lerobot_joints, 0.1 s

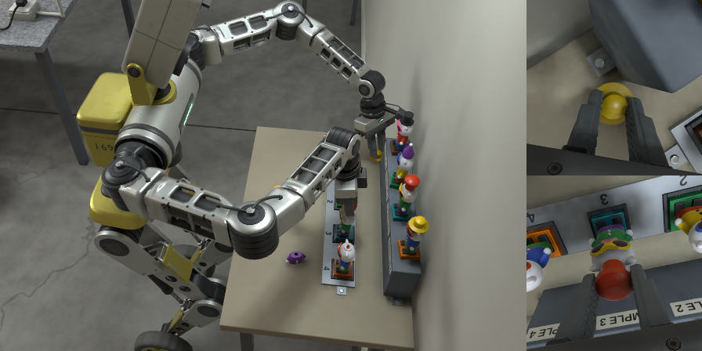R joints 99 24 -96 88 -92 83 63, 512 -71 135, 20 1 -98, -5 100 0, 31. L joints 96 39 -114 74 105 -52 -13, 588 220 35, 25 -23 -94, -68 -73 0, 23. Torso joints 349. Base. Camera 432 -844 1110, -11 64 -76, 99 17 0
{"right_j1.pos": 99.1, "right_j2.pos": 23.5, "right_j3.pos": -95.6, "right_j4.pos": 88.4, "right_j5.pos": -91.9, "right_j6.pos": 83.0, "right_j7.pos": 62.5, "right_grip.pos": 28, "left_j1.pos": 95.7, "left_j2.pos": 39.2, "left_j3.pos": -114.3, "left_j4.pos": 73.7, "left_j5.pos": 105.0, "left_j6.pos": -52.0, "left_j7.pos": -13.1, "left_grip.pos": 21, "t1.pos": 349.5, "forward.pos": 0.0, "left.pos": 0.0, "turn_left.pos": 0.0}

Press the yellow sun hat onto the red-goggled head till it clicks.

{"right_j1.pos": 98.8, "right_j2.pos": 23.8, "right_j3.pos": -95.5, "right_j4.pos": 88.5, "right_j5.pos": -91.8, "right_j6.pos": 82.6, "right_j7.pos": 62.4, "right_grip.pos": 41, "left_j1.pos": 100.7, "left_j2.pos": 39.7, "left_j3.pos": -114.9, "left_j4.pos": 75.3, "left_j5.pos": 107.2, "left_j6.pos": -55.4, "left_j7.pos": -12.5, "left_grip.pos": 0, "t1.pos": 349.4, "forward.pos": -0.2, "left.pos": 0.0, "turn_left.pos": 0.0}
